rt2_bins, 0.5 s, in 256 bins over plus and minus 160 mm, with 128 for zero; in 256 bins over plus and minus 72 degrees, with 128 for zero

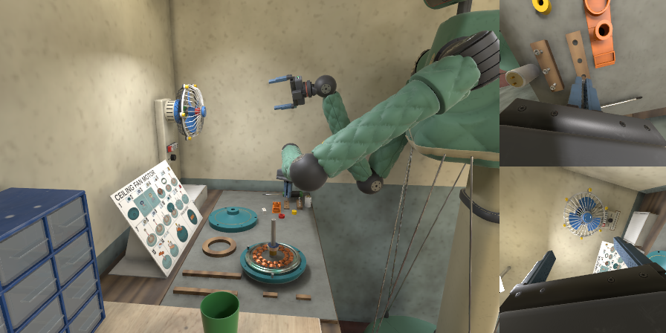R 701 1 1346, 98 11 -17, -10 -42 -90, 110. L 649 -90 872, 2 9 -100, 97 -26 0, 6. Base. Camera 401 1270 1403, 30 -92 -27, -95 -31 0

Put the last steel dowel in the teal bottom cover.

0 128 128 128 128 128 128 0 117 166 141 128 128 122 254 128 128 128
